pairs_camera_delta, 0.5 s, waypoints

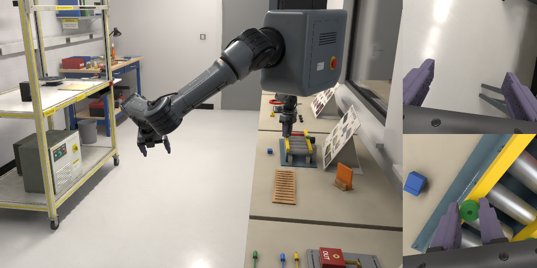R 498 2 2275, 0 95 31, 81 -18 55, 27. L -190 73 1666, 18 65 74, 98 -13 -13, 94. Base. Camera 1657, 0 -95 -31

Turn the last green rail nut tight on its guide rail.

R: position x=+1 y=+0 z=+1 rotation rx=-0.3 ry=+3.8 rz=+0.8 grip=+15 | L: position x=+0 y=+0 z=+0 | base forward=+0 left=+0 turn_left=+0.0
